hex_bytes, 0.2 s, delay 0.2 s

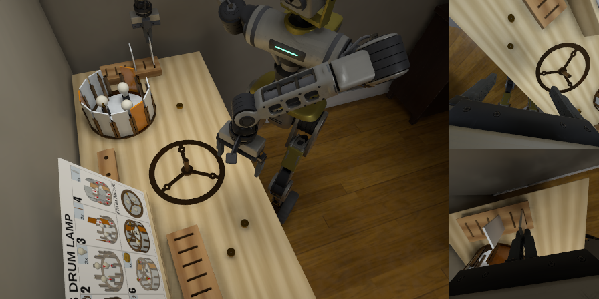R -289 808 1139, 0 100 0, 95 0 32, 5. L 66 722 475, 0 100 0, -84 0 55, 110. Base. Camera 969, 3 81 58, 100 -4 0

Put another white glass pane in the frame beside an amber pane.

75F71863F805801A23FFF800800800800800800000800800800
